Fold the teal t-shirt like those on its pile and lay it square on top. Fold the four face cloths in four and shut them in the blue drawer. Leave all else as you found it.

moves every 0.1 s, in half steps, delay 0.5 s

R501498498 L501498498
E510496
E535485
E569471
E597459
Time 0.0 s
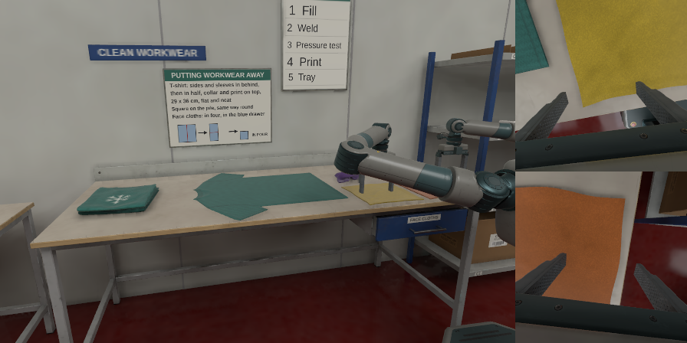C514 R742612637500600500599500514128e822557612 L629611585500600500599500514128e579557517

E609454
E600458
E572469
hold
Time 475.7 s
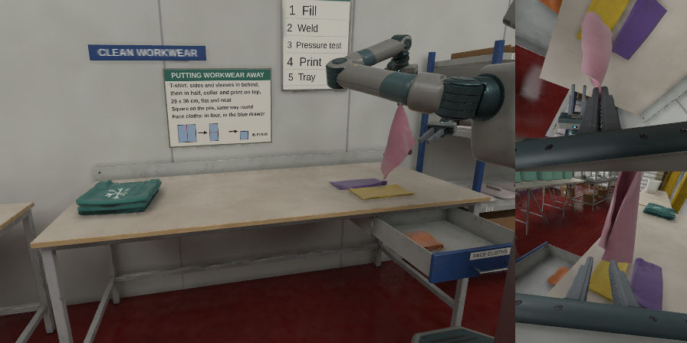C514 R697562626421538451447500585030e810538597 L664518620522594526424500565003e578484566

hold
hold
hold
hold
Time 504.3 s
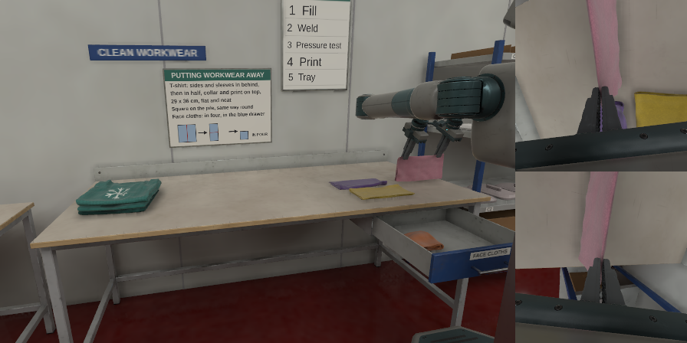C514 R735587658492592539481460590005e818516597 L687587648492592539519540410005e615517586

R501510488508500502500 L501510486508500502500
R503520478512500503500 L503522476512500503500
R502528470516500503500 L505530466516500503500
R504540462518500504500 L507540459518500504500
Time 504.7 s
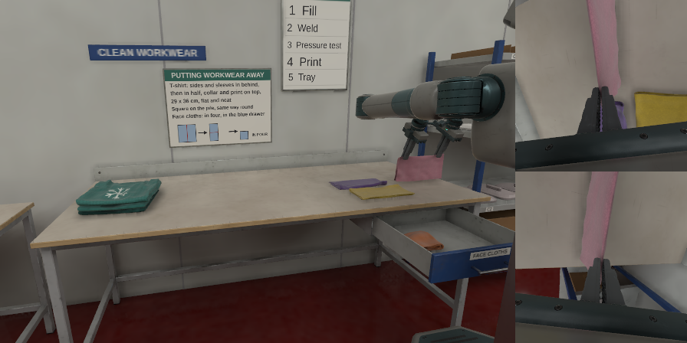C514 R735587658492592539481460590005e818516597 L687587648492592539519540410005e615517586

R507546457520500504500 L508546455518500504500
R508552453518500504500 L508552453518500504500
R509552451518500504500 L511552451518500504500
R509552449518500504500 L511552449518500504500
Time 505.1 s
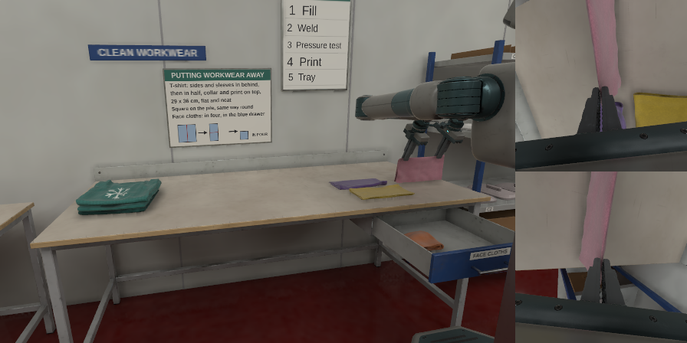C514 R735590656491590543482456588005e820519595 L687590646491590543518544412005e614520586

R510550447518500504500 L511550447518500504500e517544496
R510548443518500504500 L510550445516500503500
R511546441516500503500 L510546443516500503500
R511544441516500503500 L511544441514500503500
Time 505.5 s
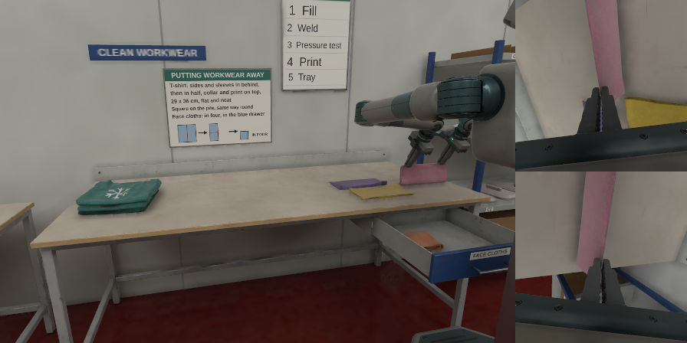C514 R737598649489584553483446583005e825526591 L689598639489584553517554417005e615527585

R511542441514500503500 L513542441514500503500
R512538443514500503500 L510538443514498503500
R511532449512500503500e511530476 L509532449512498503500
R507522459510500502500e510522482 L507524459510500502500
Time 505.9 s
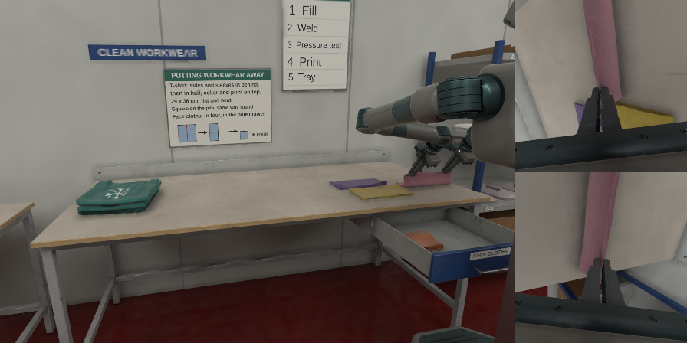C514 R738607640488579561484438577004e828535586 L691607630487579561516562423005e617535584

R505514468 L505516468
R502508480 L502508480504500501500
R500504490502500500500
hold
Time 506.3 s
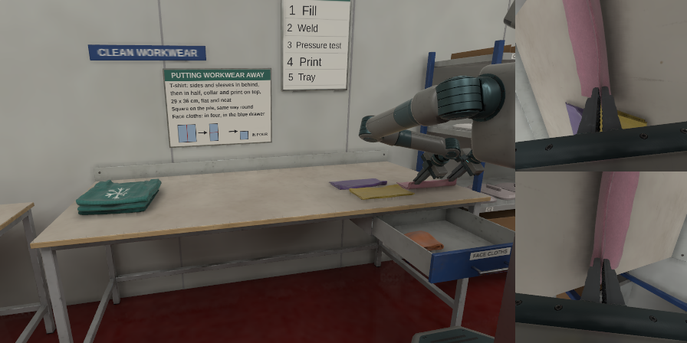C514 R740614630486573567485432572004e831542580 L693614620486573567515568428005e621543582

hold
R498498498
hold
R498498498500500500507
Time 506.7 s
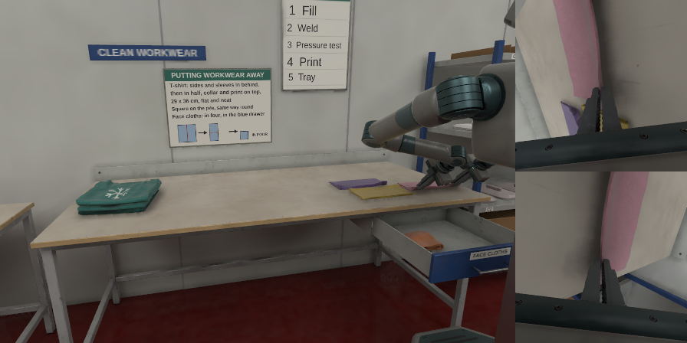C514 R741617626486571569486429569004e832544578 L694617616485571569515571431005e623546581

hold
R498496498500500500510 L498498498500500500510
R498496498500500500505 L498498498500500500505
R498494498500500500503 L500496500500500500513
hold
R498494500 L500496500500502500504
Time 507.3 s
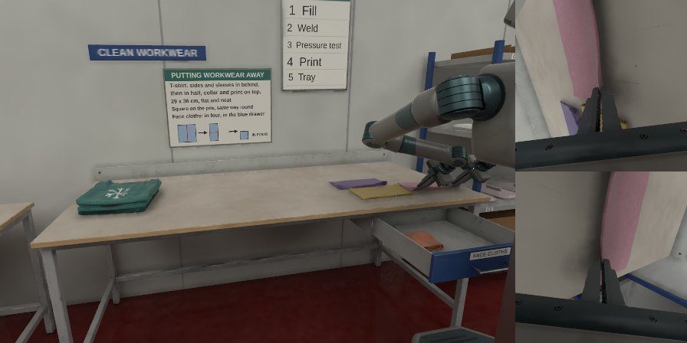C514 R741617625486570569486429569005e832544578 L694617615485571569515571431005e623546581

L498496498
hold
hold
R498498498500498498503
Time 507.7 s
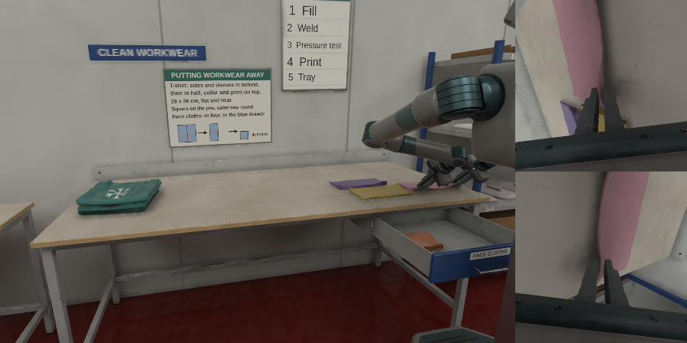C514 R741617625486571569486429569018e832544578 L694617616485571569515571431018e623546582

hold
hold
R500496498500500500500
hold
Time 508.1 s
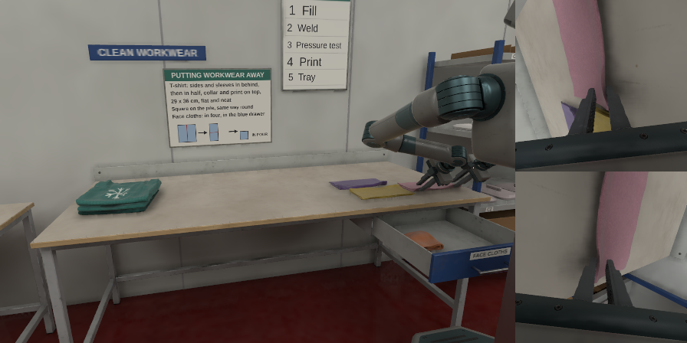C514 R741616626486571569486429569018e832544578 L694616616486571569514571431020e623546582

hold
R498498498
hold
hold
hold
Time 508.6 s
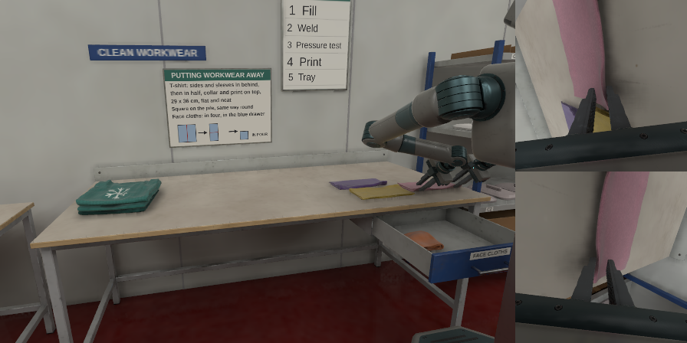C514 R741616626486571569485429569021e832544578 L694616616486571569514571431020e623546582

R501490488 L501490488
R503482478498500500500 L502482480498500500500
R504470470496500499500 L506470471496500499500e505484507
R507460469492502498504 L507458469490498498504
R506448475482502496500 L504448472480498496500
R502442482473502494503 L502442480473498492504
R499446487466504495500 L501446488469496491500
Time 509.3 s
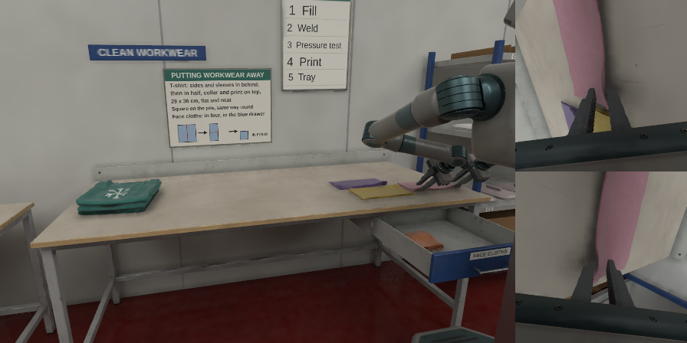C514 R742615624485571569485430569021e833543578 L694615614486571569514570430020e623546582

R496454491466508497505 L497456493470492487505
R495466495471516502500 L495466495476484487500
R492474498476524505504 L489476495481474484504
R487480501480530508500 L480480496485468484500
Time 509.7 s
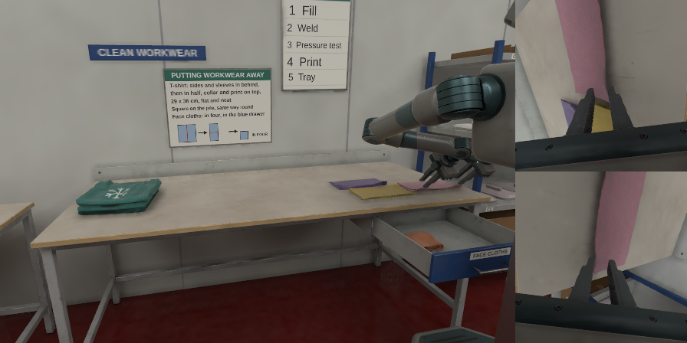C514 R743608620487577563485436575027e834538579 L695608610487577562516563424027e622541583

R483482502481534510504e471488529 L472484496487468483505
R478484506483534511500 L466486497489468483500
R474486505481534510505 L460486497489468483504
R474486507481532510500 L457488499489466483500e456504484
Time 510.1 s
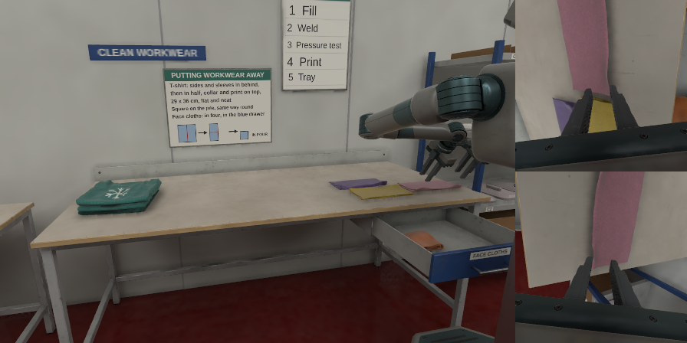C514 R742602619491587549491450586036e832531583 L694601609489587548527550417036e618537583

R472488508481532510504 L455488498489466483504
R472490508483532511500 L453492498487466483500
R472492508484534509504 L453492498487468483505
R472494506482534508500 L451494498487468483500
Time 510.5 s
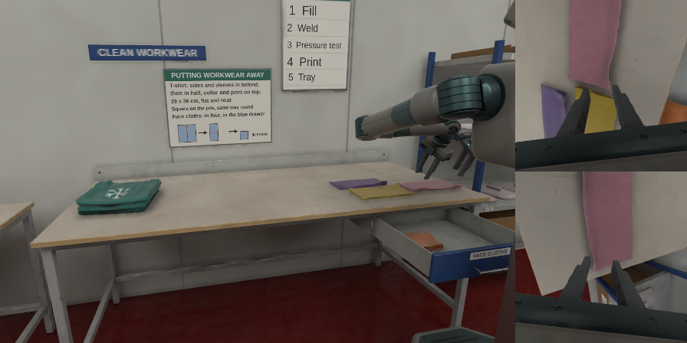C514 R739599620494591541512460591045e827530588 L689599609489591539547540421045e612539581

R472494506482532508504 L453494498489468483503
R474496507484534509500 L455496498491466486500
R476498507486534507503 L457498499490464488503
R476498507489536506500 L459500499492464492500
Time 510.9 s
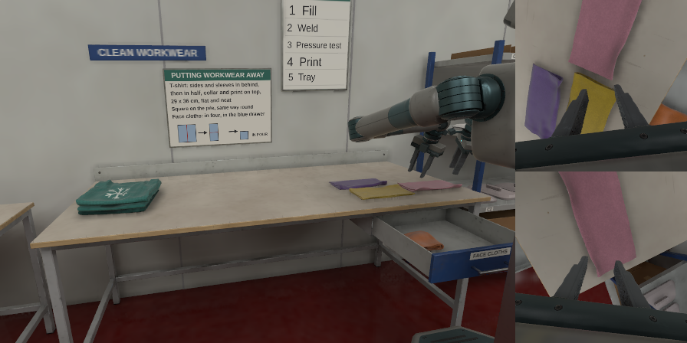C514 R735598622495595532532471590053e822530592 L682598609491595530565529430054e604540578

R476498507489536504503 L457500501492462492503
R476500507489538502500 L456500503491462494500
R478500507489538502504 L456500505491462494504
R476500507491538502500 L456502505491464494500e472486488
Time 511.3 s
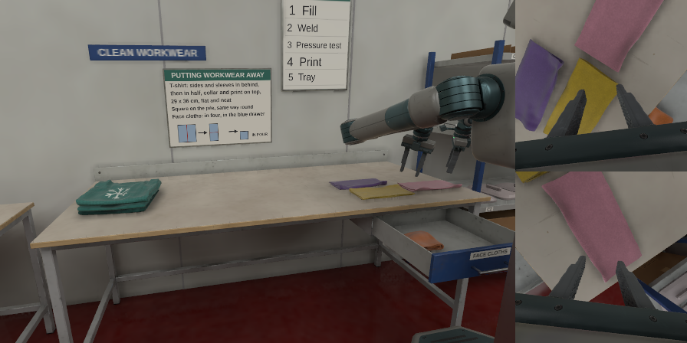C514 R730597624496597523550482584060e817531595 L674597610495597523580518443060e596542574

R476502507491536502503 L456502505491464494503e467470491
R476502507491536502500 L454502504491462494500
R476502509489536502503 L454502506491462494503
R476504507489538502500 L451504508493462492500
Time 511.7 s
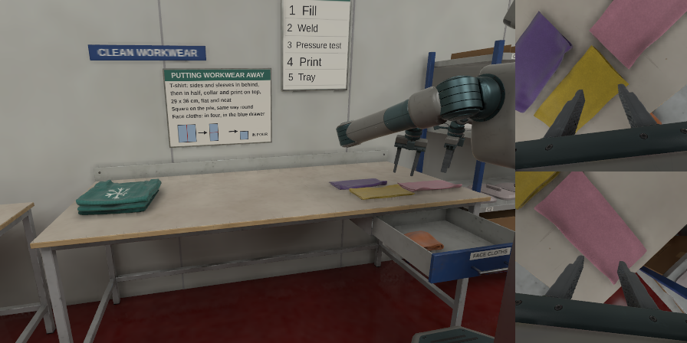C514 R726597626499599517568488572067e811533598 L667597610494599516591512461067e592544571

R477504509489538502503e466506513 L451504508493464492503
R476506507489538502500e469506512 L451506508493464494500
R477506509491536502500 L453506508491464494500
R478508507491534502500 L455508509491466494500
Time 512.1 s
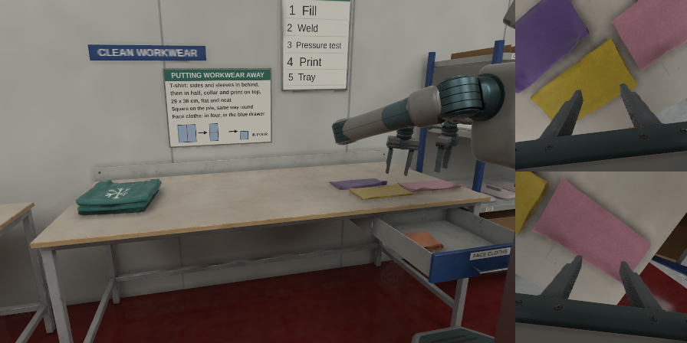C514 R723598627500599511582493556073e805534601 L660598612495599510598507482073e587540569

R482508508493530503504 L459508508493468494504
R485506505493524503500 L468506505495476497500
R489504504496518501500 L477502503497482497500
L485502501
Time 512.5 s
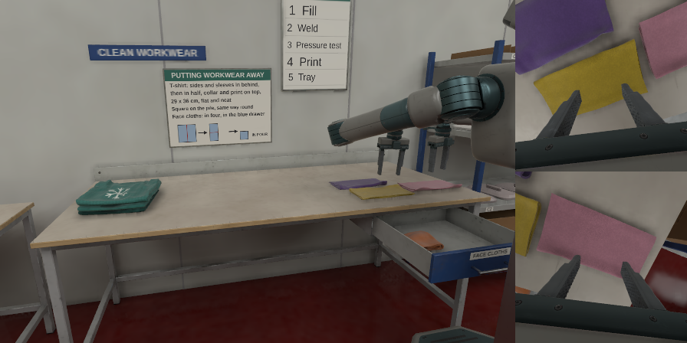C514 R719599629501600505593497537076e800535603 L651599614497600504600503503076e582541565

R498500500
R498498498
hold
hold
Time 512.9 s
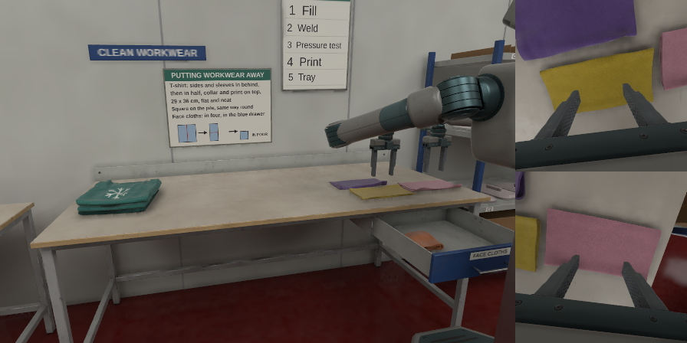C514 R716601630500600500598500522080e796537604 L646601615500600500598500519080e580542563

L500504498
L500514498500498500500
L501530496
L499544496502498500500
L499554496502498500500
L499556496
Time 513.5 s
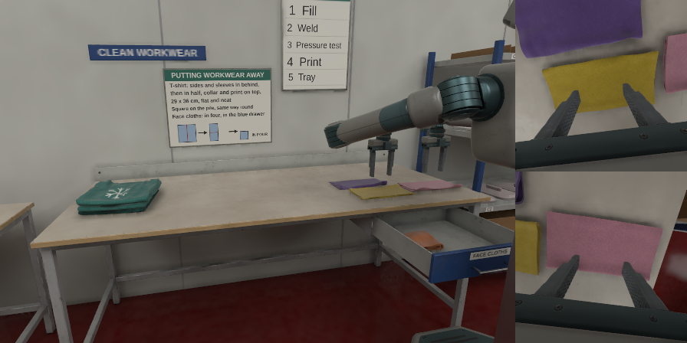C514 R715601631500600500598500520080e796537604 L645601615500600500598500520080e579543562

L500558498
L500556498
L500546498
L500532498e505510497
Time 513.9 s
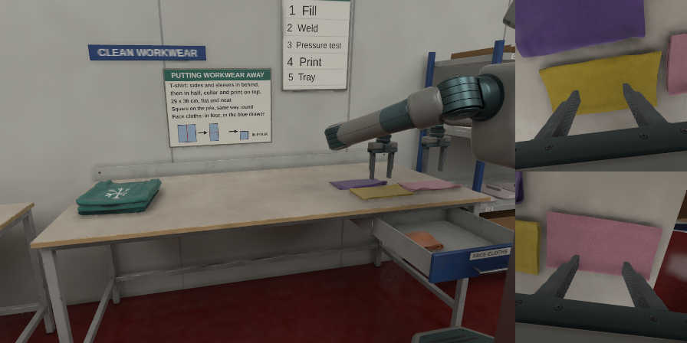C514 R715601631500600500598500521080e796537604 L645607615500600500598500521080e579546561

L500516498
hold
hold
hold
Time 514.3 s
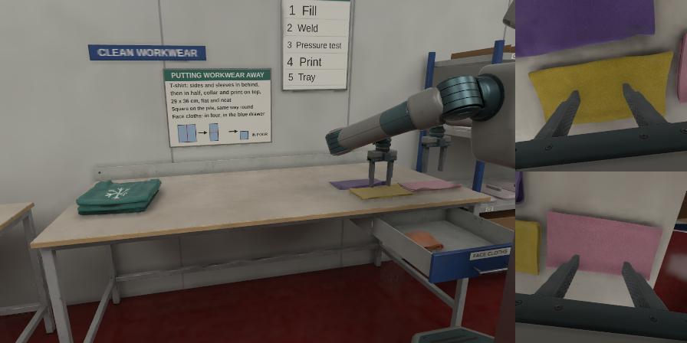C514 R715601631500600500598500521080e796537604 L644617615500600500598500522080e580551559

hold
L500500498
L500502498
L500504498
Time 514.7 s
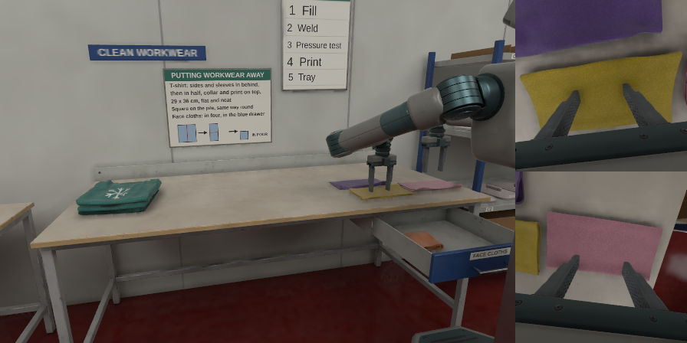C514 R715601631500600500598500520080e796537604 L645620615500600500598500522080e580551559

L500506498
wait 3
L500504498500500500494
hold
L498504498500500500497
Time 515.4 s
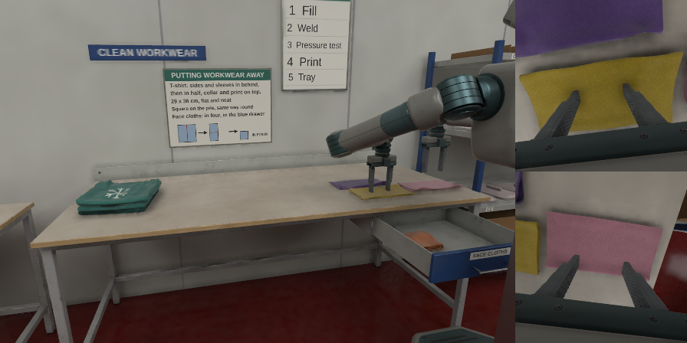C514 R715601631500600500598500521080e796537604 L645620615500600500598500522080e581552559

hold
L498504498500498500494
hold
L500504498500500500494
hold
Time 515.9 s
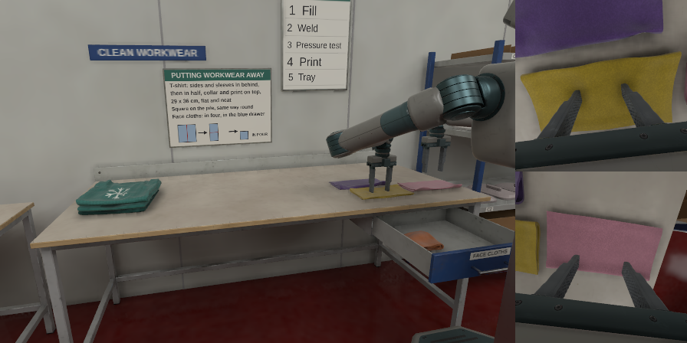C514 R715601631500600500598500520080e796537604 L645621615500600500598500522073e581552559

L501504496500500500497
hold
L499504496500500500494
hold
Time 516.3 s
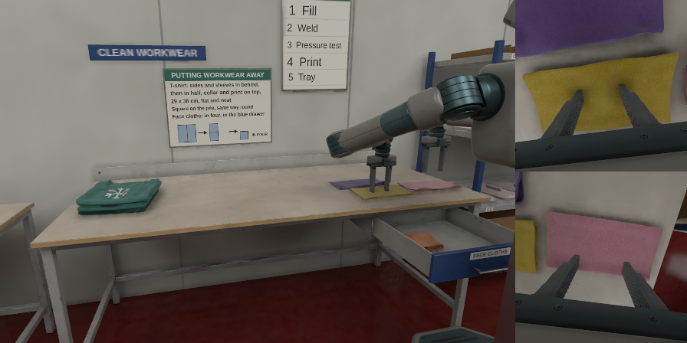C514 R715601631500600500598500520080e796537604 L645621615500600500597500523062e581552559

L499504496500500500494
hold
L500504498500500500497
hold
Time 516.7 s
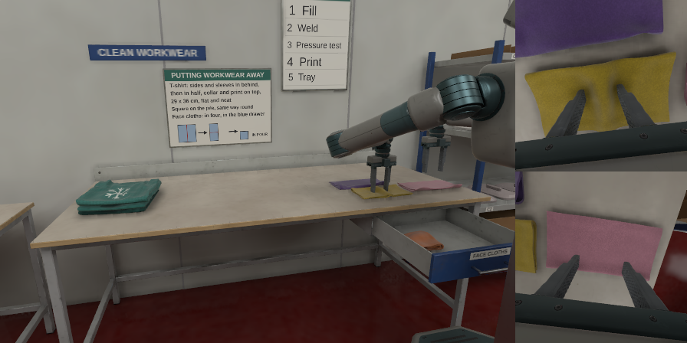C514 R715601631500600500598500520080e796537604 L645621615500600501597500522054e581552559

L500506498498500500494
hold
L499504496500500500494
hold
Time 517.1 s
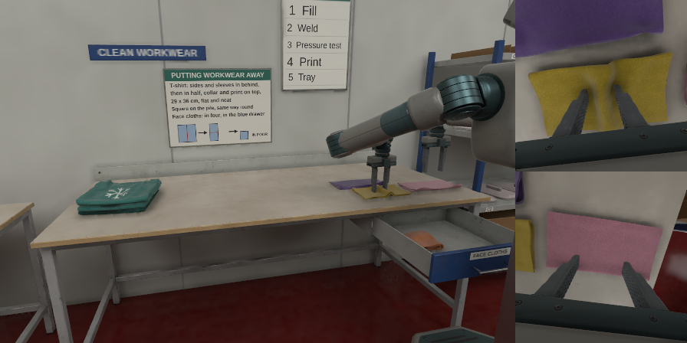C514 R715601631500600500598500521080e796537604 L645621615500600501597500522046e580552558

L499504496500500500497
hold
L501506496500500500494
hold
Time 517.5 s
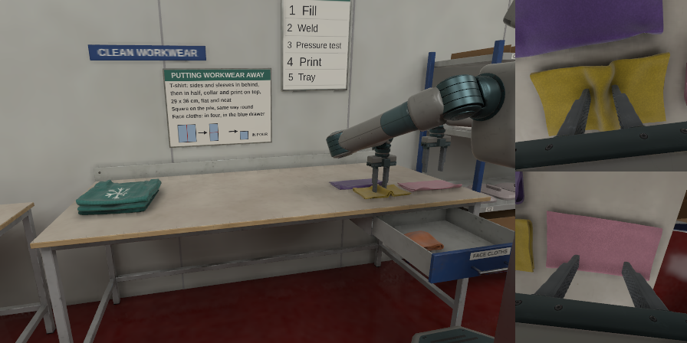C514 R715601631500600500598500520080e796537604 L645621615500600500598500522035e581552559

L501504496500500500494
hold
L498504498498500500495
L498506498
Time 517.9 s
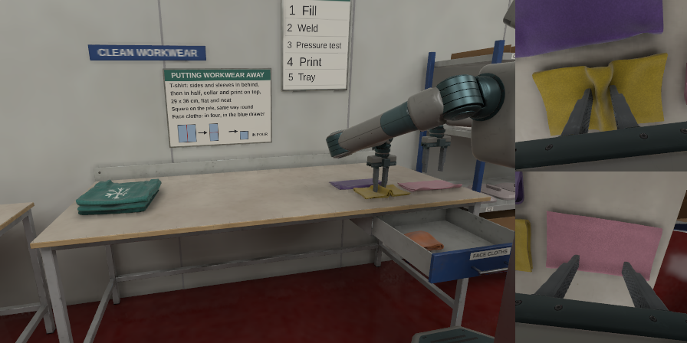C514 R715601631500600500598500520080e796537604 L645621615500600501598500522028e580552558

L498506498500500502494
hold
L501504496
hold
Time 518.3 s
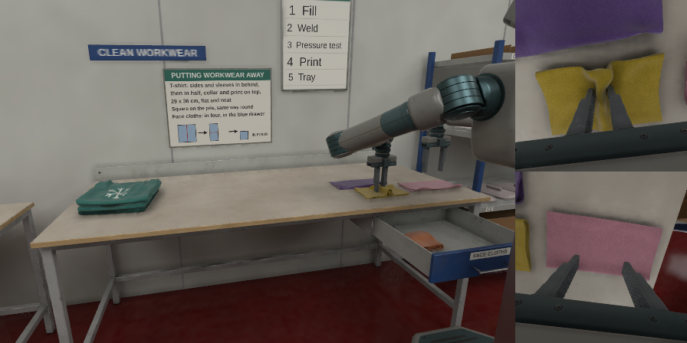C514 R715601631500600500598500521080e796537604 L645621615500600501598500522021e580552558

L499504496500500500494
hold
L499506496498500500504
hold
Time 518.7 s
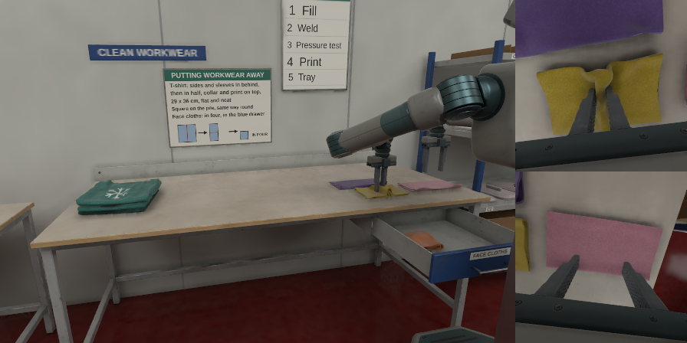C514 R715601631500600500598500520080e796537604 L645621615500600501598500522019e581552559

L500504498
hold
hold
hold
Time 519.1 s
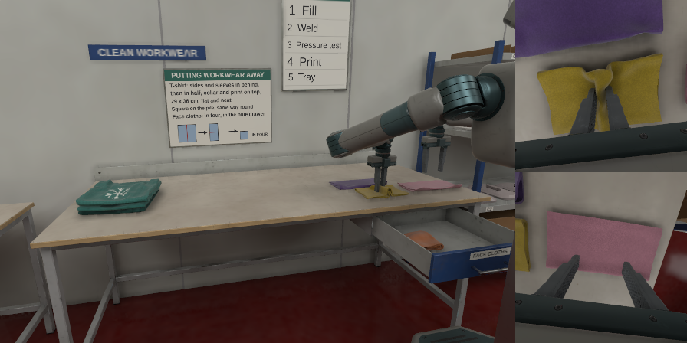C514 R715601631500600500598500520080e796537604 L645621615500600501598500522017e581552559

L500492498
L499484496
L499468496
L499454496500500500504
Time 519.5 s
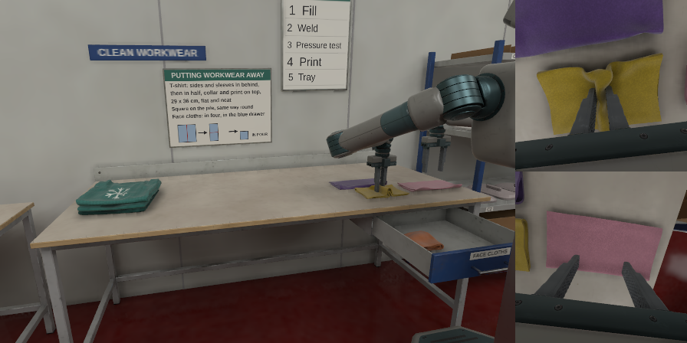C514 R715601631500600500598500521080e796537604 L645621615500600500598500522017e581552559

L500436498500500500504
L500426498
L500422498500500500504
L500420498
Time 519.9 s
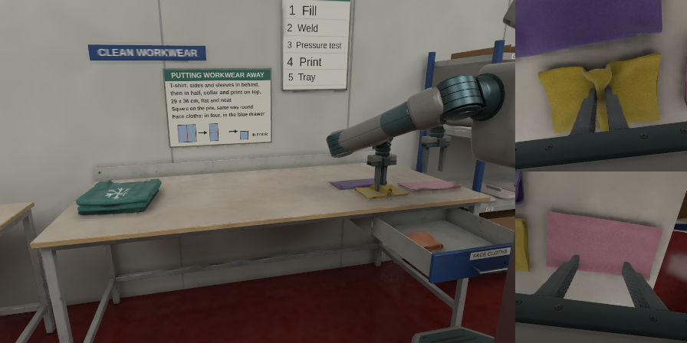C514 R715601631500600500598500521080e796537604 L645619615500600500598500522014e580551559

L500420498500502500500
L500422498
L500426498e495458513
L500434498e495450515
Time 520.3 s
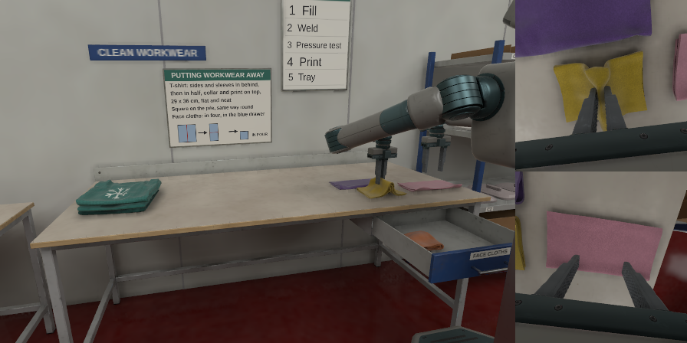C514 R715601631500600500598500521080e796537604 L644607615500600500598500522012e579546561

L500448498e491448512
L501460496e495456511
L501476496e495472505
hold
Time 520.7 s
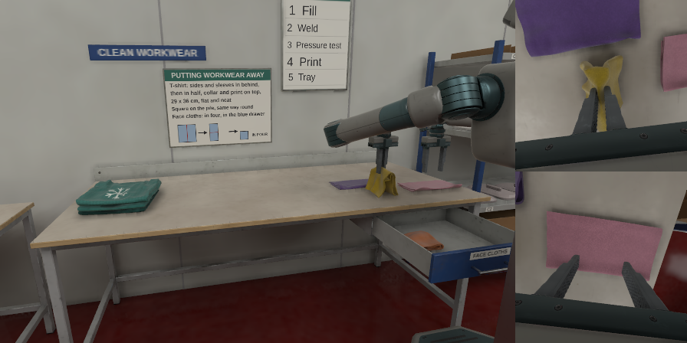C514 R715601631500600500598500520080e796537604 L644594615500600500598500521012e578540563

L500496498500500498500
hold
hold
hold
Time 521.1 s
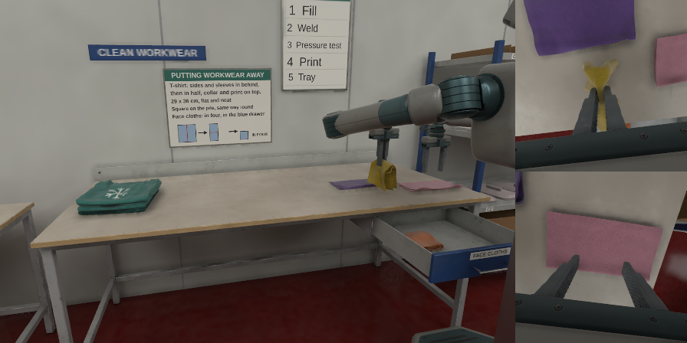C514 R715601631500600500598500520080e796537604 L644587615500600500598500521012e577532564

hold
hold
hold
hold
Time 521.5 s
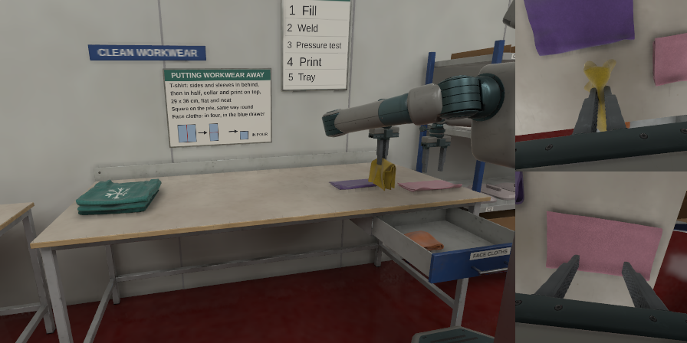C514 R715601631500600500598500521080e796537604 L644587615501600500598499521012e577531564

hold
hold
hold
hold
